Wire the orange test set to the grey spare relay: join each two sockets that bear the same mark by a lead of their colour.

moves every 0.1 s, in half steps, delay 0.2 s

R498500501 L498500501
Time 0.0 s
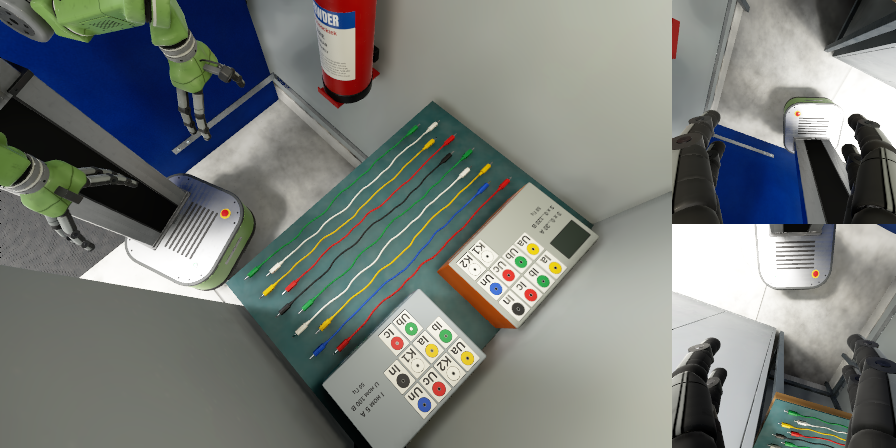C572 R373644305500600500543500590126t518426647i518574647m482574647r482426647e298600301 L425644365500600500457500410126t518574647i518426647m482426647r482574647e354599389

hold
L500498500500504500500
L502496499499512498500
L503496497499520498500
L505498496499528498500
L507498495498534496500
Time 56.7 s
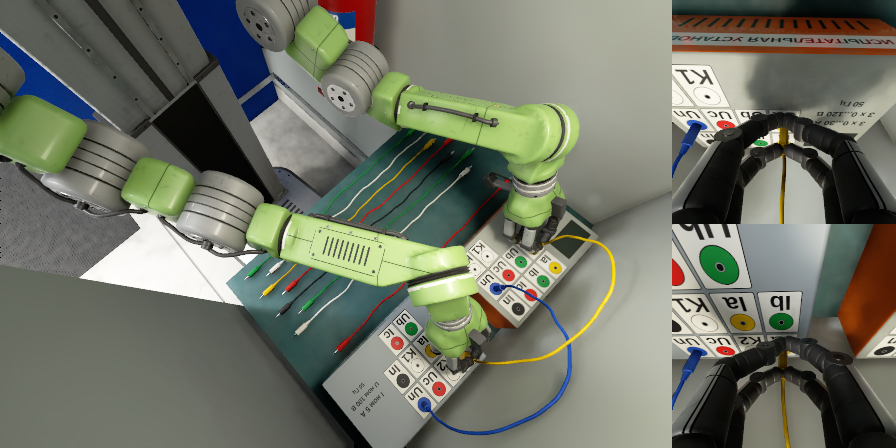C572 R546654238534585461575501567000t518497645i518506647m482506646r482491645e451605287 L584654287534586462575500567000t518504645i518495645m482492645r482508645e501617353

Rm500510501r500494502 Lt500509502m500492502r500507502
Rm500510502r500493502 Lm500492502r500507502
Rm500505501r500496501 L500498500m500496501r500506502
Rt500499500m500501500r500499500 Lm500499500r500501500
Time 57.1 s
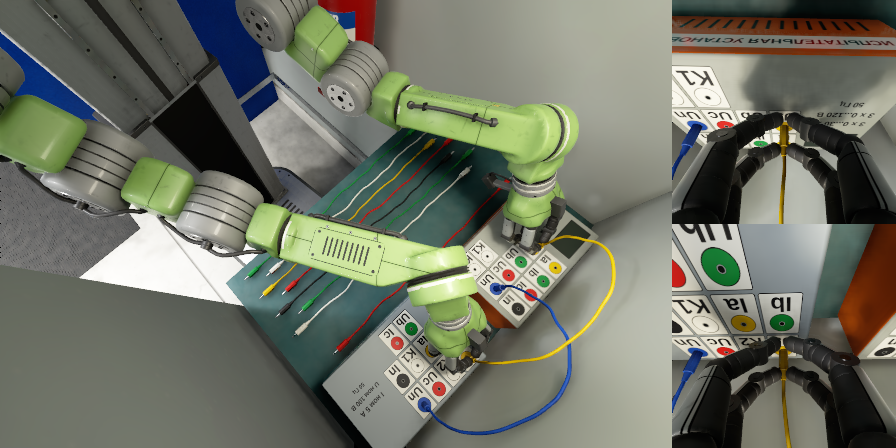C572 R546655238534585461575501567006t518488646i518510646m482511646r482488646e451605287 L584655287534586462575500567007t518512646i518489646m482488646r482512646e501617353

R497482500500498500500m500499500r500501500 L498482501m500501500r500499500
R496458501500496503500 L496458501503502500500
R494430499499494506500i500501500 L496430501504506499500
R493410501499490508500 L495408504509512498500
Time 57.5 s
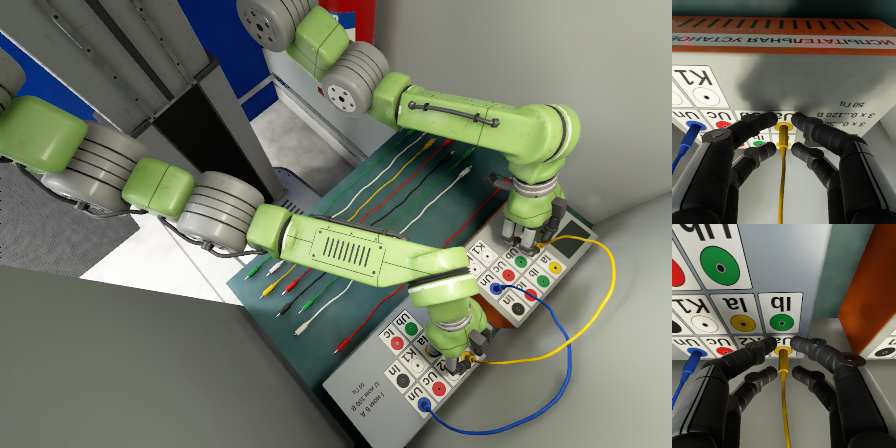C572 R546654237534586461574501567012t518486647i518514646m482516647r482485647e451605287 L584654287534586462575500567013t518515647i518486646m482484646r482516647e501617353

R490404503500484513500t500499500i500501500r500499500 L496404508513518497500t500501500i500499500m500499500r500501500
R487412506500476518500i500501500 L495410509519524498500
R479436509499472521500t500498500i500502500m500502500r500498500 L490436516520526496500t500502500i500498500m500498500r500502500
R467468516498472523500 L485466525520528496500
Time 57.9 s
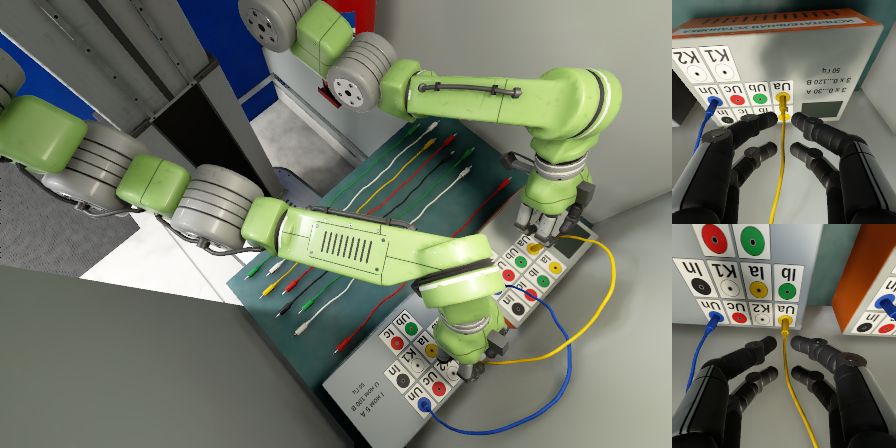C572 R545639238533587462570505571013t518486647i518515646m482515647r482485647e453598286 L584639288532588464579496562013t518515647i518485646m482485646r482515647e504610351

R449492529498472523500t500497500i500503500m500503500r500497500 L478490536520528496500t500503500i500497500m500497500r500502500
R435498540496470524500i500502500 L470496545519526495500t500502500m500498500r500502500
R424498546496470524500t500497500i500503500m500503500r500497500 L465498552519526495500t500503500i500497500m500497500r500503500
R417500550496472524500 L463498556521526494500
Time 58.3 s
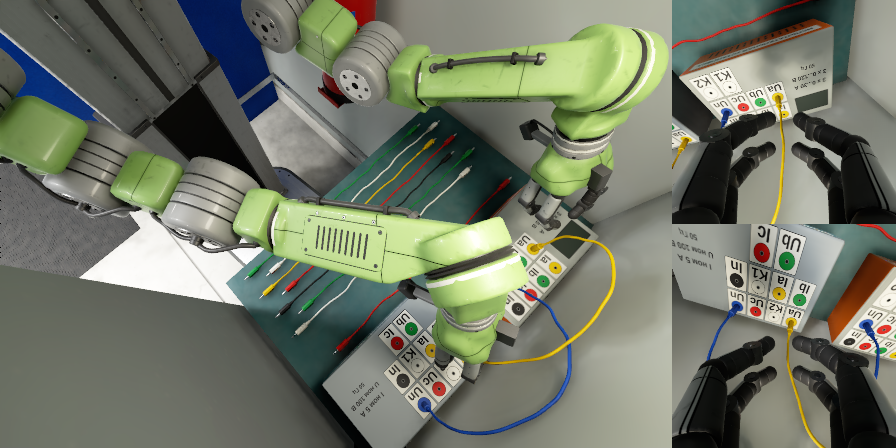C572 R538628242525591468550516585018t518483647i518517646m482517647r482483647e452594287 L581628293528592472590485541017t518517647i518483646m482483646r482517647e506605350

R415502551496472524500t500497500i500503500m500503500r500497500 L464500557521526494500t500503500i500497500m500497500r500503500
R417504550495472525500t500498500 L464502557522528492500
R426506545495474525500t500498500i500502500m500502500r500498500 L472504554522528492500i500498500m500498500r500502500
R435506537495478522500 L479504548522528492500
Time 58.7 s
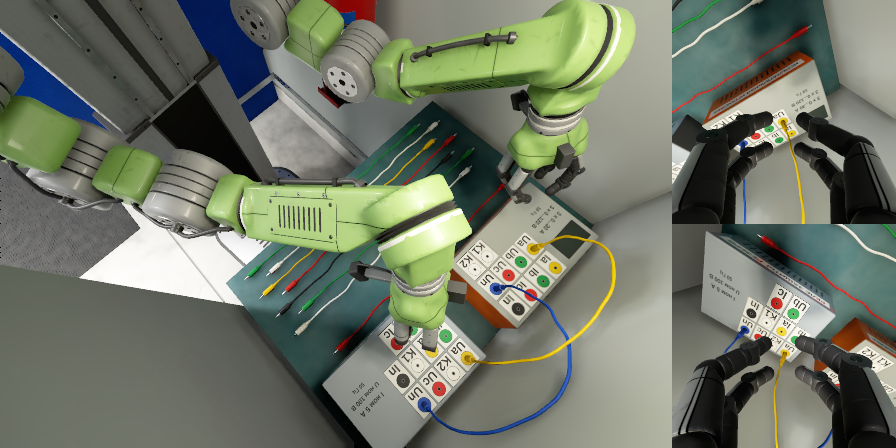C572 R522628252517593469527526593024t518480647i518520647m482520647r482480647e442598292 L574628305528594480595476521023t518520647i518480646m482480647r482520647e501608354

R450508528495480519500 L487506539524528491500i500499500
R466510515495482517500 L496512527525528490500
R477514506495484517500 L502522519524526488500
R478520502495486517500 L505530516524526488500
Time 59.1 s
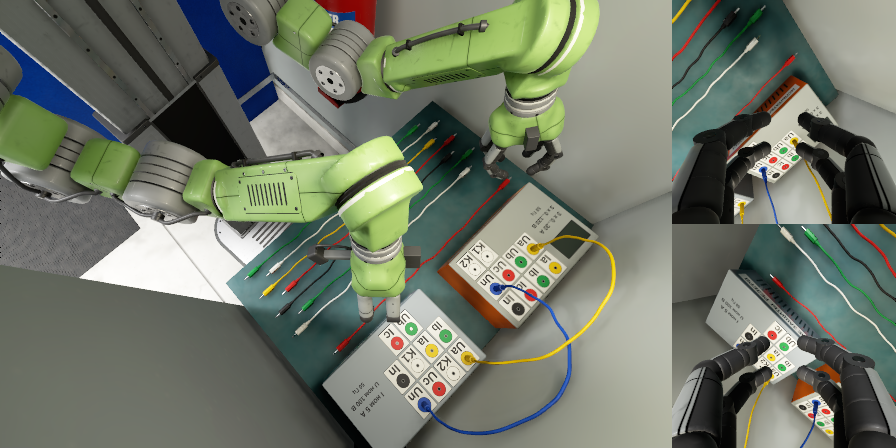C572 R508629260508594467506533594027t518478647i518522647m482522647r482479647e433600297 L570629316531594489595468496027t518521647i518479647m482478647r482521647e496612358

R479526499497486515500 L504542515524526488500
R476530496496484514500 L503550513523524487500
R475534495494486515500 L501558514524522485500
R477538493494486515500 L501562514526522484500
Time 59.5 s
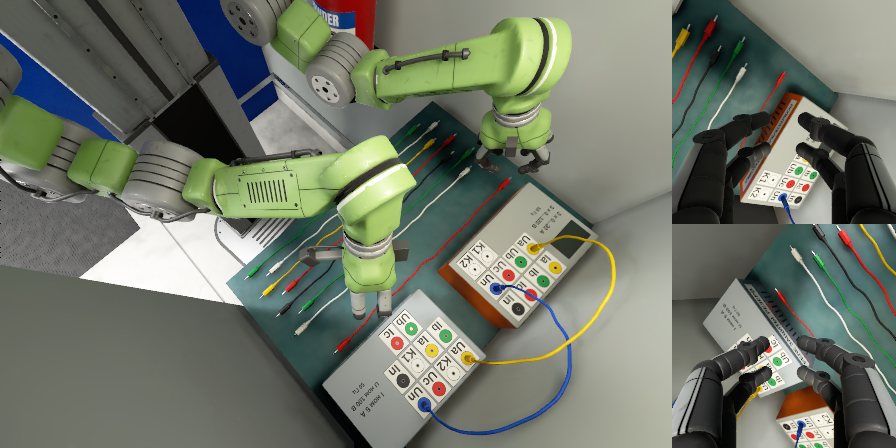C572 R503633260501593464491536593027t518478647i518522647m482522647r482479647e432602298 L571636320538593499589464471027t518521647i518478647m482478647r482522647e493618358

R477542490496488514500 L502564512527522486500
R478544489496488511500 L502560512527520486500
R481542487496490511500 L497554513529520484500
R481540487496492511500 L494546515529518484500
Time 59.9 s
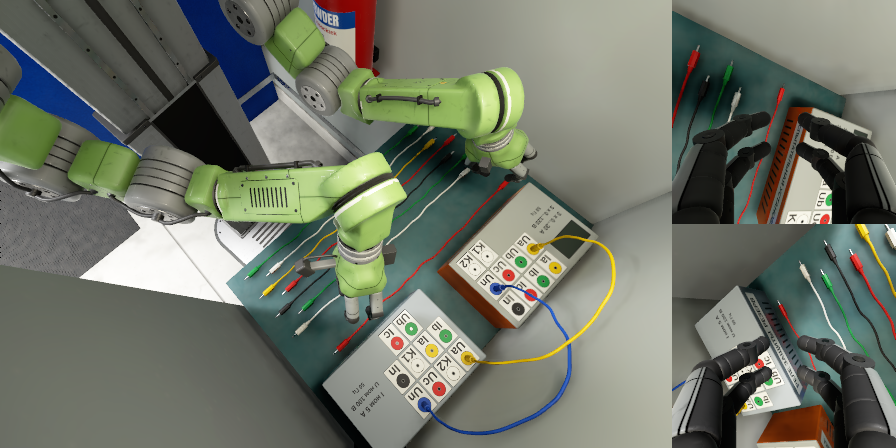C572 R498641258495592461478537590027t518478647i518522647m482522647r482479647e429607299 L573649323548587509578462450027t518521647i518478647m482478647r482522647e487626360

R483536488496492508500 L491538518529516484500
R485534491498492507500 L488532520530514483500
R488530492498494507500 L482530522531512485500
R489526493498496504500 L481528521533508486500
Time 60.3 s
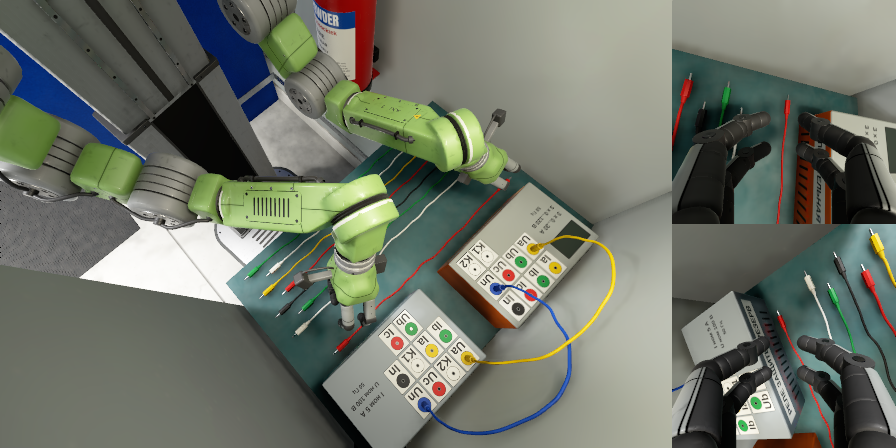C572 R495650255491590458469538587027t518478647i518522647m482522647r482479647e427611299 L573659326559579520567467433027t518521647i518478647m482478647r482522647e480631363

R489520493498496504500e499528498 L479528522533506486500e488504504
R492516493 L478528520534506488500
R496512495 L480528519535506489500
L483530517535504489500
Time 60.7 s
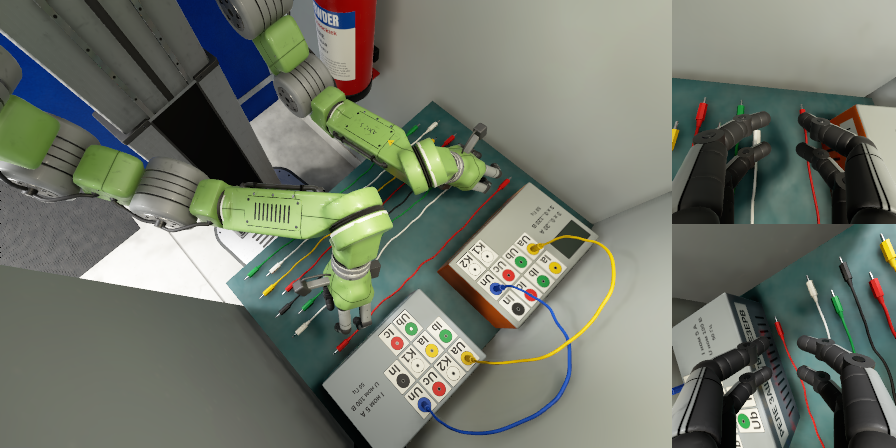C572 R493656254489589456464537585027t518478647i518522647m482522647r482479647e426616299 L569665331568566533559479422027t518521647i518478647m482478647r482522647e474634366

L486526511532504492500
L489518506523502494500
L494510505513500497500
L497504503507500499500
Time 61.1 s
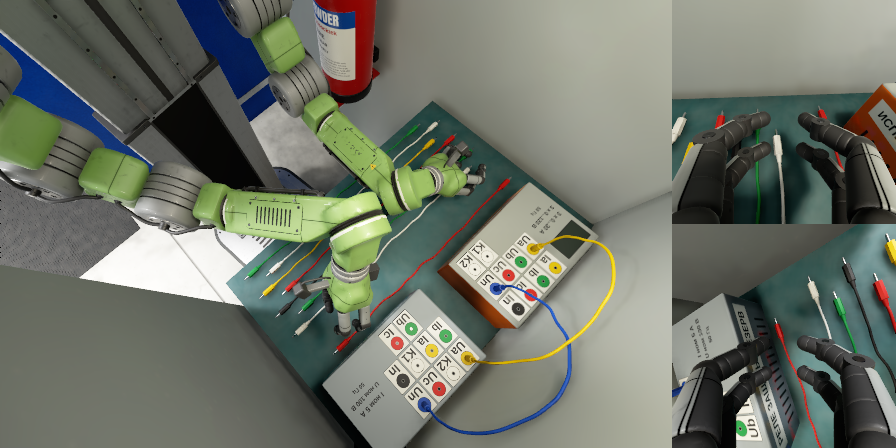C572 R493658253489589456463537585027t518478647i518522647m482522647r482479647e426617299 L566671335573551545555495416027t518521647i518478647m482478647r482522647e472635367

hold
hold
hold
L501512502497500500500t500494500i500505500m500505500r500494500
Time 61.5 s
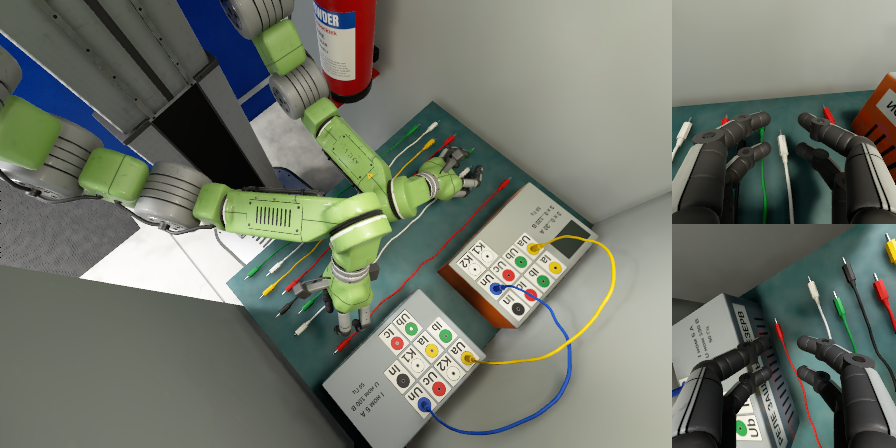C572 R493658253489589456463537585027t518478647i518522647m482522647r482479647e426617299 L566673335574547548554500416027t518521647i518478647m482478647r482522647e472636366

L506524501497498500500
L506528501t500494500i500505500m500505500r500494500
L502526499t500498499i500502499m500502499r500498499
L499520498t500493497i500510497m500510497r500490496
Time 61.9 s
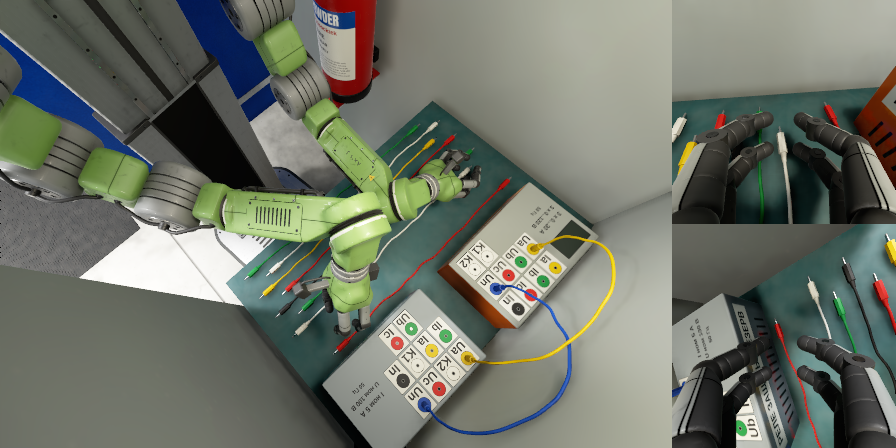C572 R492658253489589456463537585027t518478647i518522647m482522647r482479647e426617299 L567676335574547549555499417018t518516647i518482647m482482647r482517647e473636365

L497512500t500499500i500502500m500502500r500499500
L498506501t500497499i500505498m500505498r500494498
L498506501t500491497i500512495m500513495r500487495
Lt500477488i500530483m500530483r500469482
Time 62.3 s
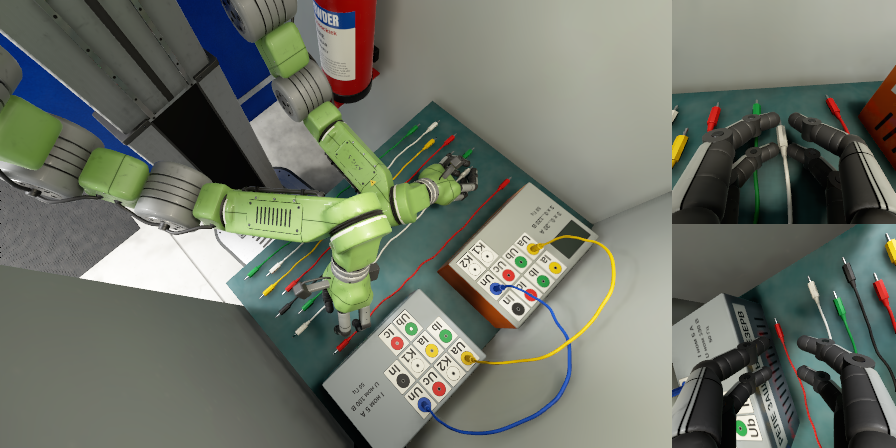C572 R493658253489589456463537585027t518478647i518522647m482522647r482479647e426617299 L567680335574547549555499417009t518512646i518487645m482487645r482512645e474636364

L498504501t500472482i500537474m500539473r500462472
Lt500475484i500533476m500538473r500462472
Lt500475484i500533476m500539472r500461471
Lt500475483i500534475m500540471r500461470
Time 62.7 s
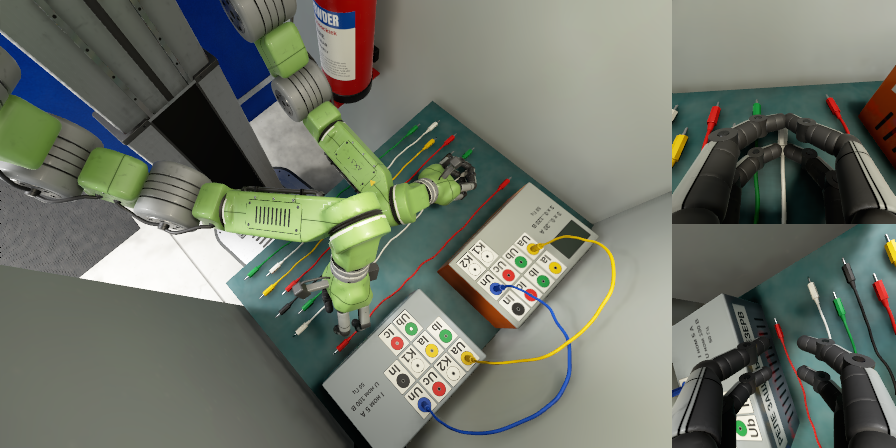C572 R492658253489589456463537585027t518478647i518522647m482522647r482479647e426617299 L567680335574547549555499417000t518505643i518496642m482491644r482507644e474636364

Lt500474482i500535474m500541469r500460469
Lt500473481i500535473m500542468r500459467
Li500536472m500542467r500458466
R498500501 Lt500472480i500537471m500543466r500457465
Li500538470m500544465r500457464
Lt500471479i500538469m500545464r500456463
Lt500470478i500539467m500545462r500456461
Lt500469477i500540466m500546461r500455460
Li500540465m500547459r500454458
Lt500469476
L500500503497500503500
L501488504488500502500
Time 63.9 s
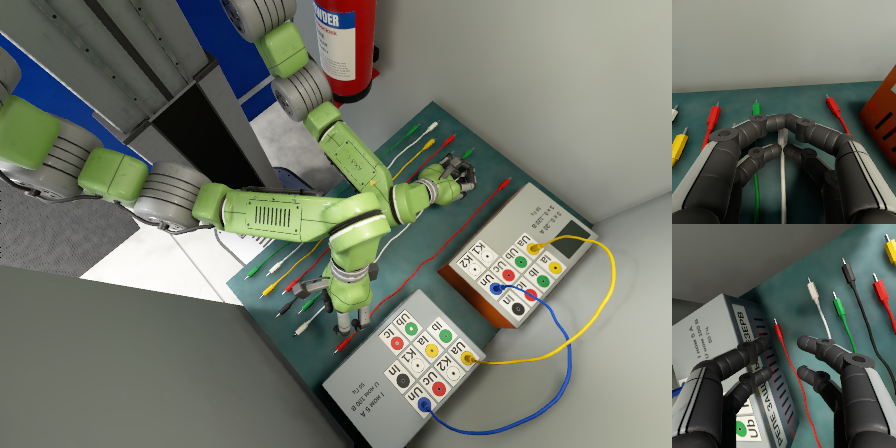C572 R492658253489589456463537585027t518478647i518522647m482522647r482479647e426617299 L567680335574547549555499417000t518505643i518496642m482491644r482507644e474636364

L504476505480498504500
L507466505471496506500m500547458
L508462507465496508500i500541464
L509464505466496509500
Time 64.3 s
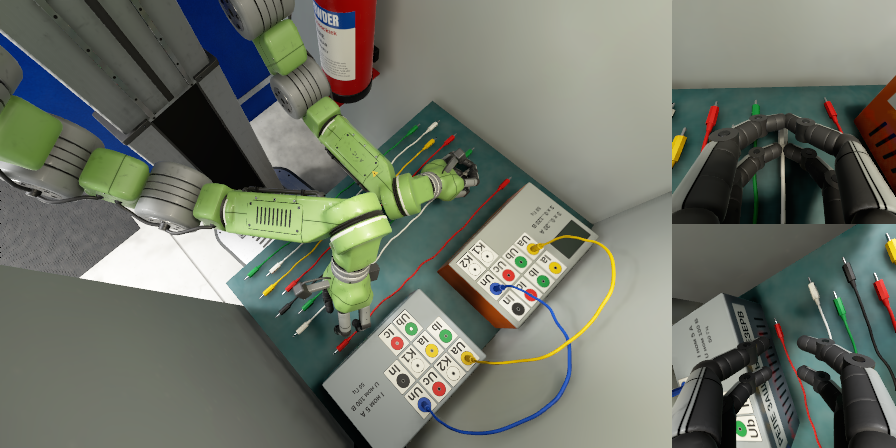C572 R493658253489589456463537585027t518478647i518522647m482522647r482479647e426617299 L568677335572554544556492418000t518505643i518496642m482491644r482507644e473636366

L511466504468496511500
R497500500498500501500 L515468503466494512500
R496500501497496505500 L515470503466490512500
R494504505494488515500 L514472501472490513500
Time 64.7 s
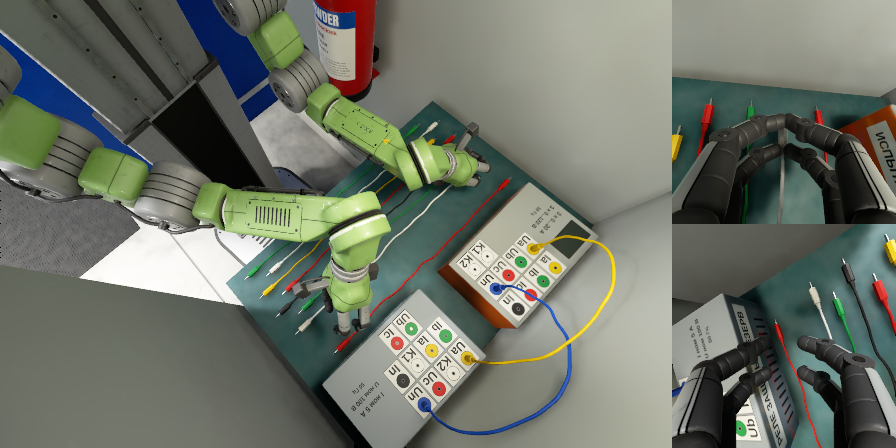C572 R492658253489589456463537585027t518478647i518522647m482522647r482479647e426617299 L570670336566568530560476424000t518505643i518496642m482491644r482507644e472635369

R492508509490484523500 L516474500473490511500
R489512512489482527500 L518474500472488513500
R489514512487482529500 L517478502473484514500
R489514512488484530500 L518478500473482514500
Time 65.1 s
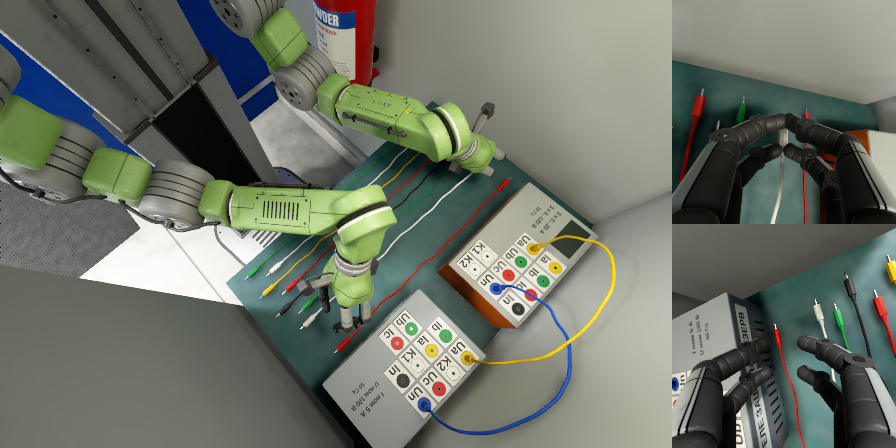C572 R491659254482585450452536579027t518478647i518522647m482522647r482479647e427617300 L573665336558580519568466435000t518505643i518496642m482491644r482507644e476633369

R489516512490488529500 L517480499473482514500
R489516512490490529500 L517480499474480516500
R489518512490492529500 L517482499474478516500
R489516509491492528500 L519484498476478515500
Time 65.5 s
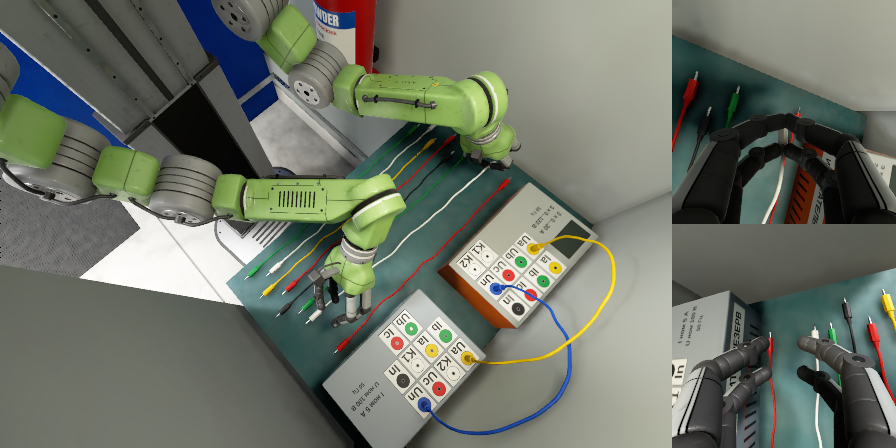C572 R489662256470575441436530571027t518478647i518522647m482522647r482479647e430618302 L577661335547588508579462452000t518505643i518496642m482491644r482507644e483629367

R489518512494494528500 L516488497479480512500
R489522512494496531500 L509492498485486507500
R489524512494496533500 L502494499493492503500
R487526513494496533500 L499496498
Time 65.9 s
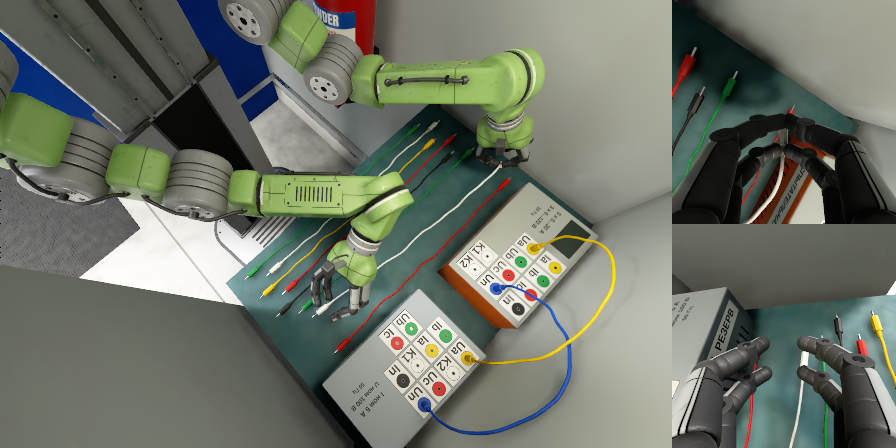C572 R487666258458563435427519566027t518478647i518522647m482522647r482479647e435617304 L581659335537593500589464471000t518505643i518496641m482491644r482507644e491625366

R487524513497496531500
R490520510499498524500
R494512505500498516500
R494506502
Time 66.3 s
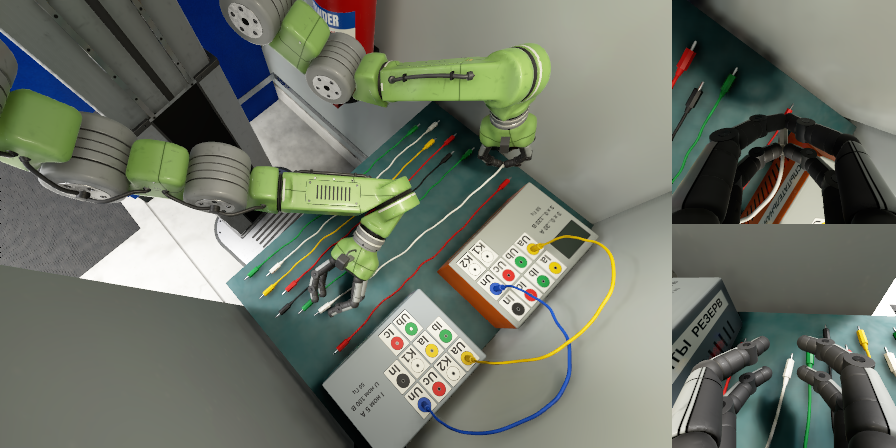C572 R485671261447550431423505563027t518478647i518522647m482522647r482479647e444615305 L582658334536593499590465474000t518505643i518496641m482491644r482507644e492624366

hold
hold
hold
hold
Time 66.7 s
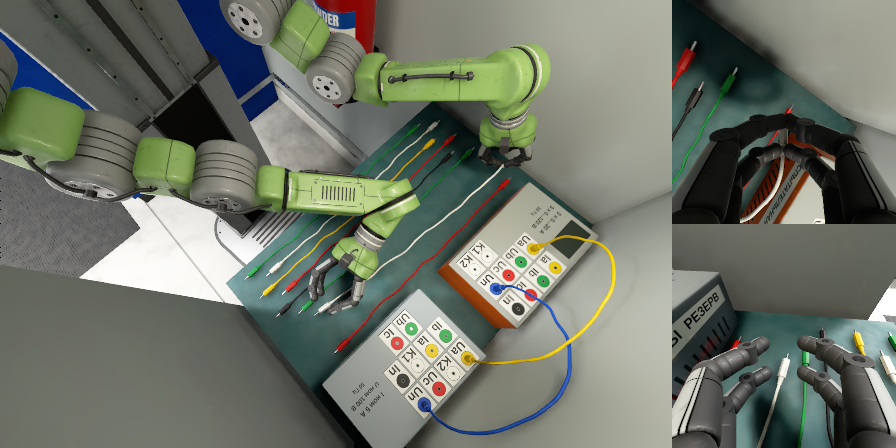C572 R484673261445546431422500562027t518478647i518522647m482522647r482479647e447615306 L581658334536593499590465473000t518505643i518496641m482491644r482507644e492624366

hold
R499510493500498500500t500504500i500497500m500496500r500504500
R500522487500496500500t500506500i500495500m500495500r500506500
R498528488m500495500
R496528495t500502500i500498500m500498500r500501500
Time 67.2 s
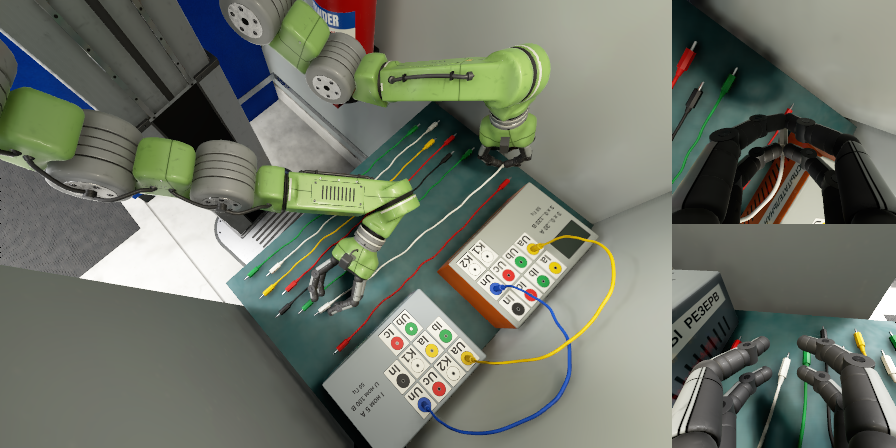C572 R484673261445547431422500562027t518479647i518521647m482521647r482479647e447615306 L581659335536593499590465473000t518505643i518496641m482491644r482507644e492624366

R496520498t500508497i500490496m500489496r500511496
R497512500t500501500i500498500m500498500r500501500
R497506500t500505498i500494498m500493497r500508497
R496504501t500510496i500486495m500486494r500515494
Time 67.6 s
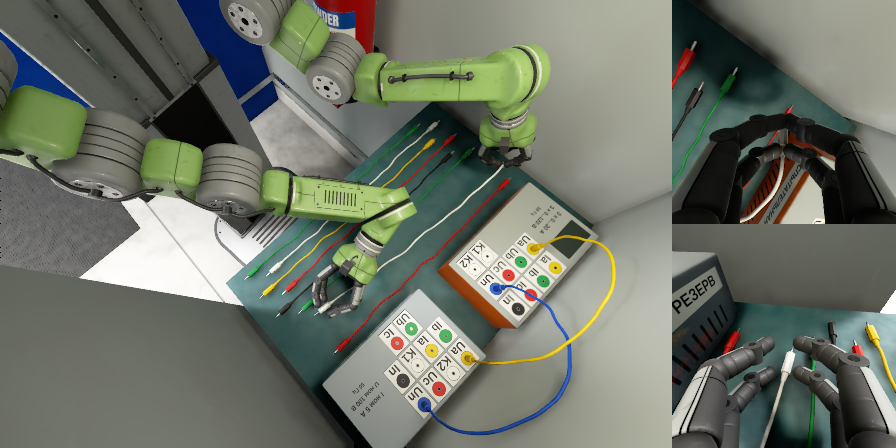C572 R484679259446546430421500561015t518485646i518516646m482516646r482485646e448616305 L582659334536593499590465473000t518505643i518496641m482491644r482507644e492624366

R496504501t500523488i500469482m500469482r500531482
Rt500532478i500458466m500455465r500545464
R497502500t500527481i500463471m500458468r500542467
Rt500527481i500463471m500458467r500543466
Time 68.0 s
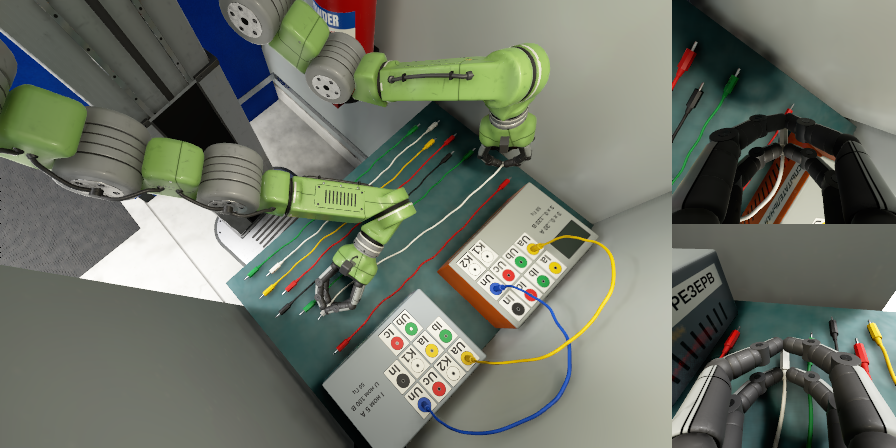C572 R484680259446546430421500561000t518494643i518505642m482509644r482492644e449616305 L581658335536593499590465473000t518505643i518496641m482491644r482507644e492624366

Rt500528480i500463470m500457465r500543464
Ri500462469m500456464r500544463
Rt500529479i500461468m500455462r500544462
Rt500530478i500461467m500454461r500545460
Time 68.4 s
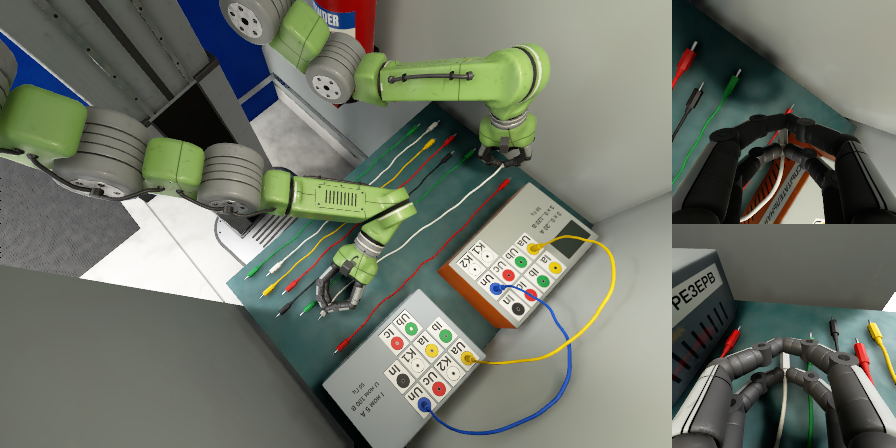C572 R484680259446546430421500561000t518495643i518504642m482509644r482492644e449616305 L581659335536593499590465473000t518505643i518496641m482491644r482507644e492624366

Ri500460465m500454459r500546459
Rt500531477m500453459r500546458
hold
hold
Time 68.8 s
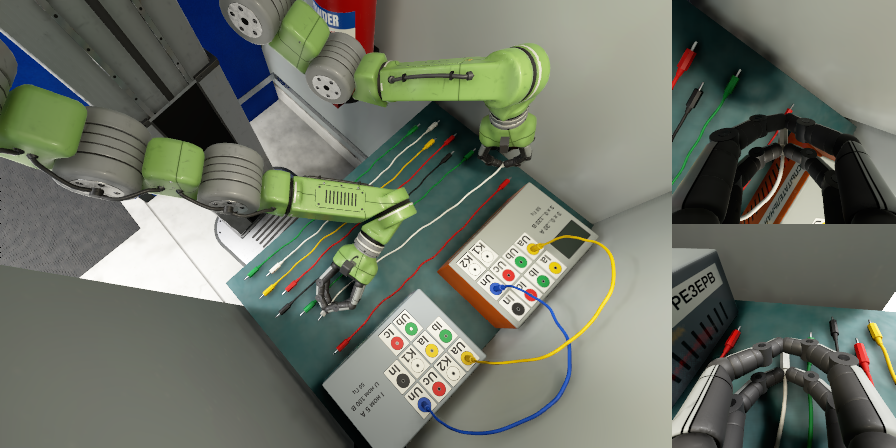C572 R484680259446546430421500561000t518495643i518504642m482509644r482492644e449616305 L581658335536593499590465473000t518505643i518496641m482491644r482507644e492624366

Rm500453458
R494496499502500496500i500459464 L497498500
R494482499503500487500 L496498501
R493464498502502477500 L491498502498498501500
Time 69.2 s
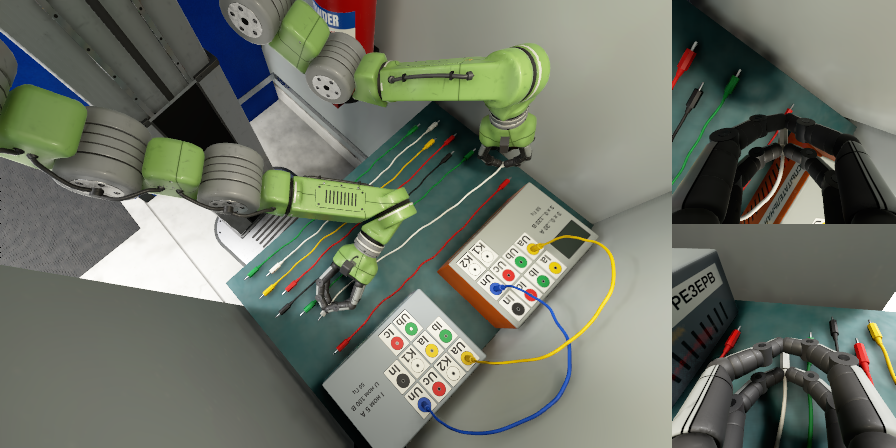C572 R484680259446546430421500561000t518495643i518504642m482509644r482492644e449616305 L581658335536593499590465473000t518505643i518496641m482491644r482507644e492624366

R492454496503504469500 L485498504496496501500
R491450495505504465500 L480498504496496501500
R493452495505506465500 L477498503494494502500
R497458493507508464500 L474498503494492502500
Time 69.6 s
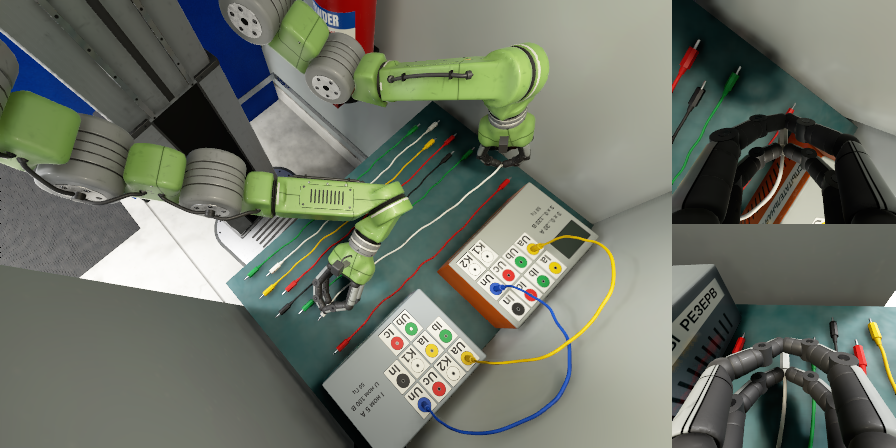C572 R484674259453556432422510562000t518495643i518504642m482508644r482492644e439619305 L580659335536593498590465475000t518505643i518496641m482491644r482507644e491625367

R497464490508510465500 L474498503493492503500
R497468490511510466500 L473502501494492505500
R497474493512512467500 L472500500494490505500
R496480495512514467500 L470500501493490503500
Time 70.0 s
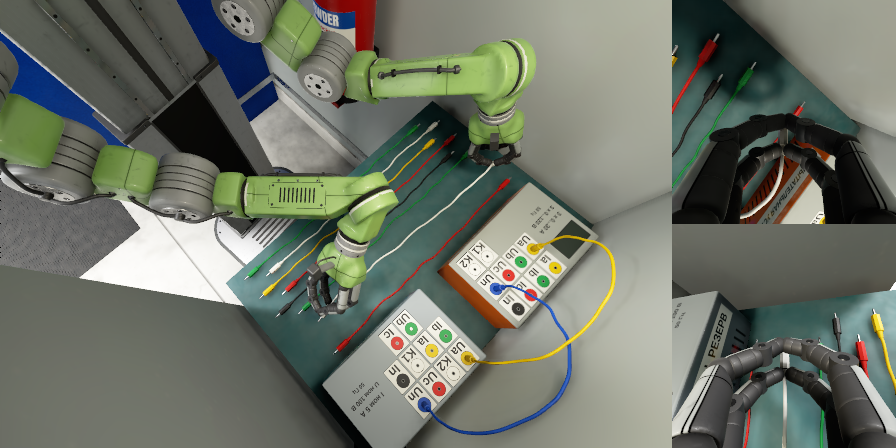C572 R484665257467570437431527567000t518495643i518504642m482508644r482492644e427620304 L575659335534594495592466481000t518505643i518496641m482491644r482507644e488625368

R495486497510516468500 L470500501493492503500
R492490499512518470500 L472498500493492503500
R491494505513520471500 L471500493493492503500
R492496506513522471500 L468502490494492502500
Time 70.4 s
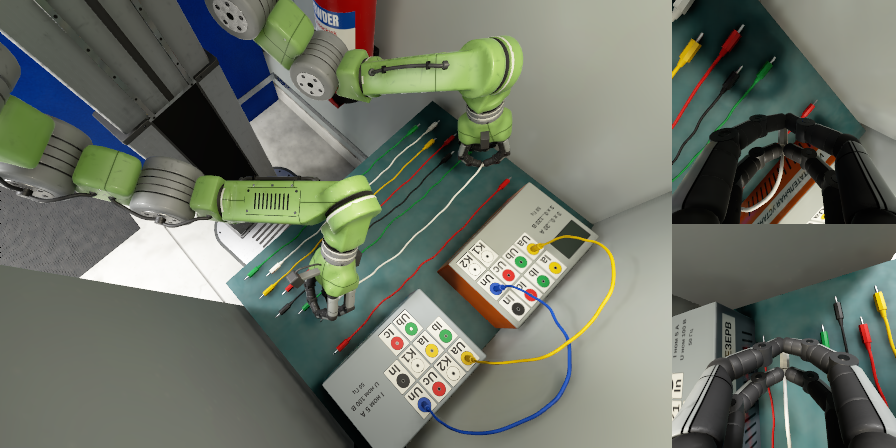C572 R484661256480582447446536576000t518495643i518504642m482508644r482492644e421619302 L570659336532595493594468489000t518505643i518496641m482491644r482507644e484626370

R492498509511524473500e476506499 L469502487494492502500
R492498512511524473500e477508500 L467502488495492504500
R493498513513524474500 L466502486494492505500
R494498515511526476500 L466500484493492503500
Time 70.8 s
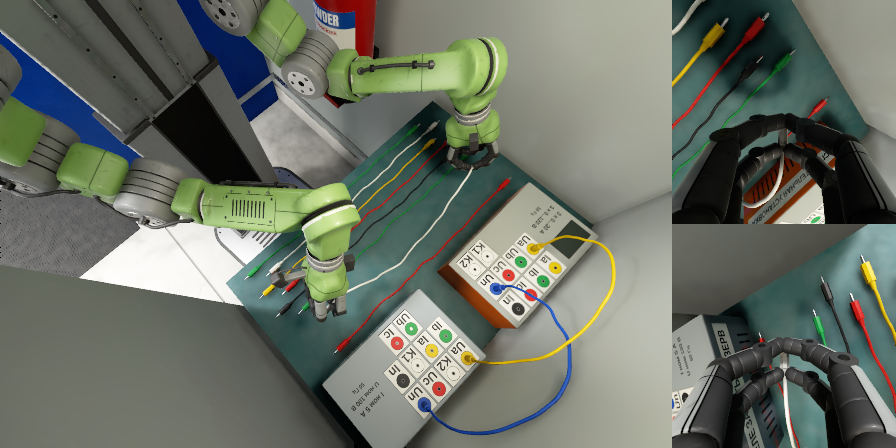C572 R483661258491590457467538586000t518495643i518504642m482508644r482492644e415620302 L563660334530595490595469497000t518505643i518496641m482491644r482507644e479627372

R495500517511528476500 L466504484494492502500
R497500518508528475500 L467504485494492502500
R498500517508528475500 L468502482493492503500
R498502517510528477500 L468502482493490503500
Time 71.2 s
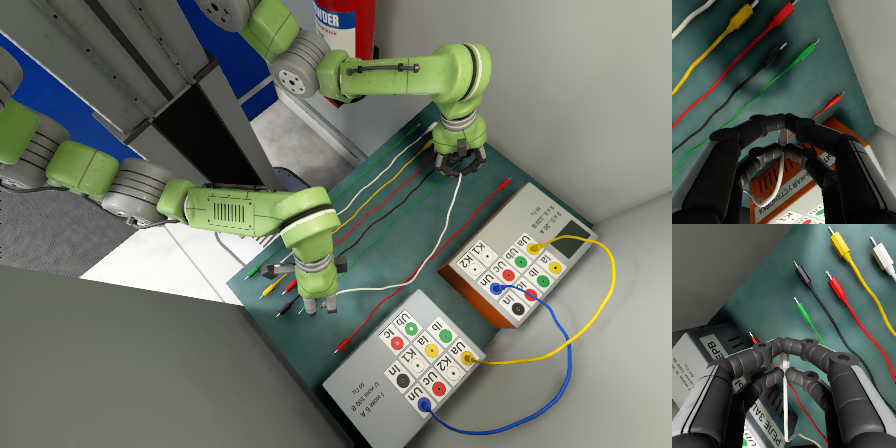C572 R482661261500594465491534593000t518495643i518504642m482508644r482492644e409620303 L556660330529595488596472504000t518505643i518496641m482491644r482507644e475627373

R500502518508528478500 L468502482491488502500
R502502522507530477500 L466504484490488503500
R505502522507530477500 L466504484488486504500
R509502524505530478500 L465504482487484506500
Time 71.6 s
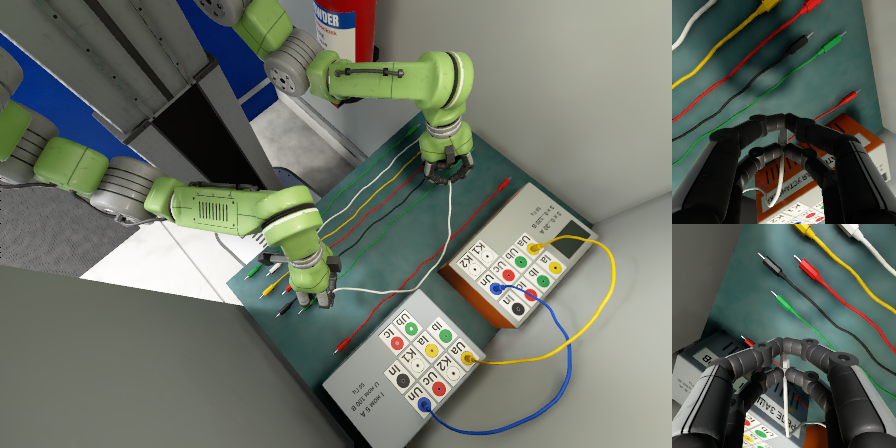C572 R483661265510595470517528595000t518495643i518504642m482508644r482492644e404621304 L550661326528595485596474513000t518505643i518496641m482491644r482507644e471628374

R513504526505530478500 L465506482487482506500
R516504529505530478500 L465506482484478505500
R521504532505530478500 L464504481481474505500
R523504535502530477500 L461506480479472506500
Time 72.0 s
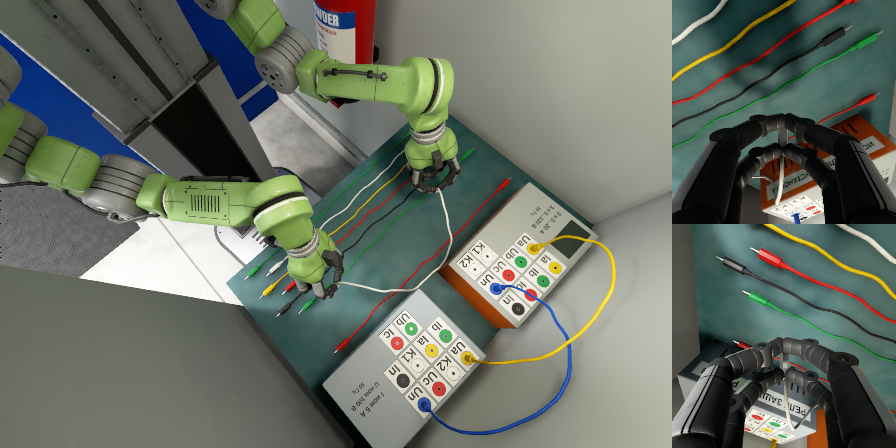C572 R485662270519594470542519589000t518495643i518504642m482508644r482492644e400622305 L543662322527594479594479526000t518505643i518496641m482491644r482507644e466628377

R526506535502528480500 L462506479479472506500
R528506534502526480500 L465506479478470505500
R529506533502522483500 L466506481478470505500
R526506533501518486500 L469506481480472504500
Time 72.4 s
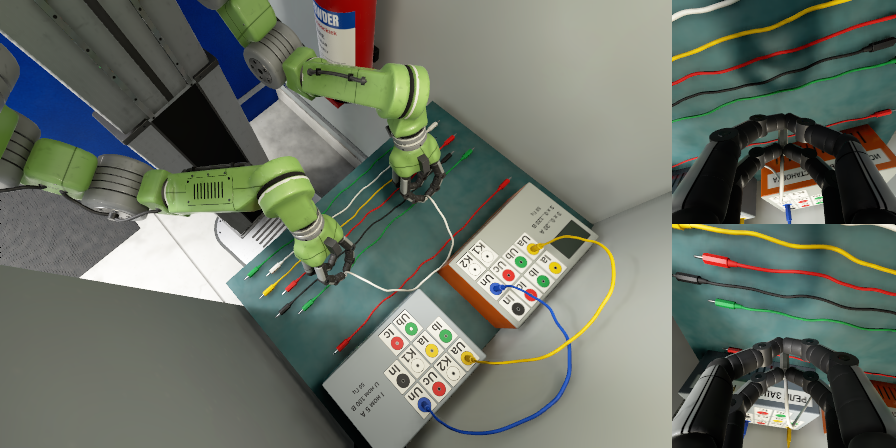C572 R490663277527591468563509577000t518495643i518504642m482508644r482492644e399622306 L535664318528592472587488547000t518505643i518496641m482491644r482507644e460629381

R520504525501514489500 L477504485484478503500
R513502516501508492500 L485502491488486502500
R503502507500504497500
hold
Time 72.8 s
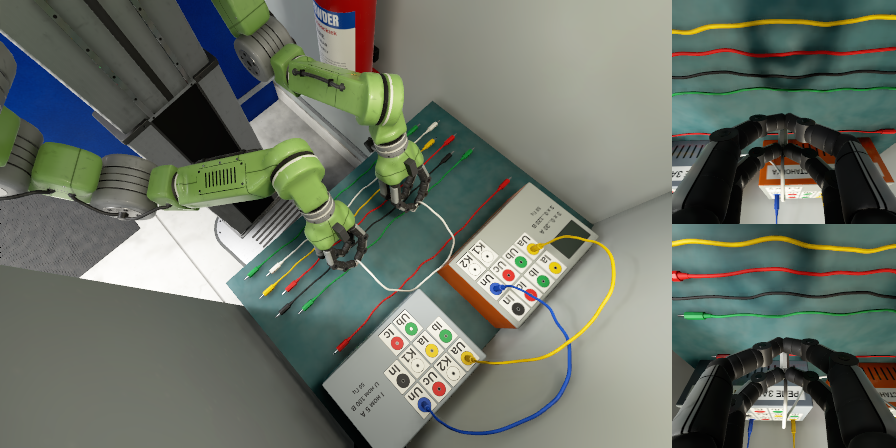C572 R496664283531588464574501568000t518495643i518504642m482508644r482492644e401623306 L529665313532588465576498565000t518505643i518496641m482491644r482507644e455629386

hold
hold
hold
Re500498500 Le502508499
hold
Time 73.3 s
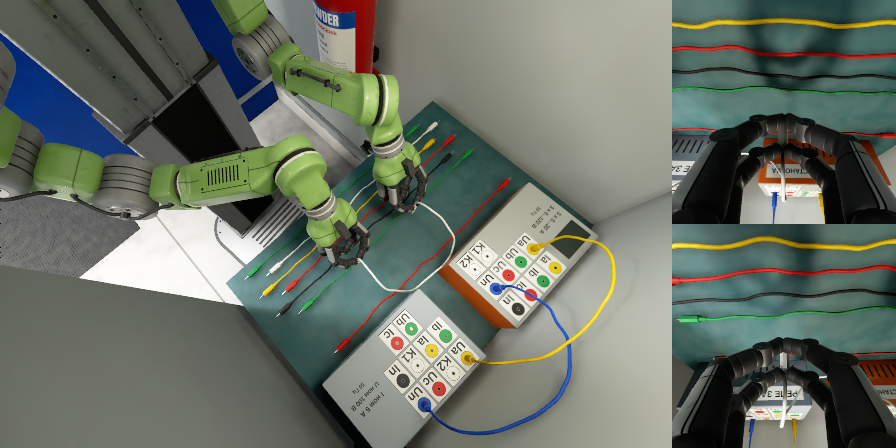C572 R497665284532588464575500566000t518495643i518504642m482508644r482492644e401623307 L529665313532587464575500567000t518505643i518496641m482491644r482507644e454629387

hold
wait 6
L497498500
hold
hold
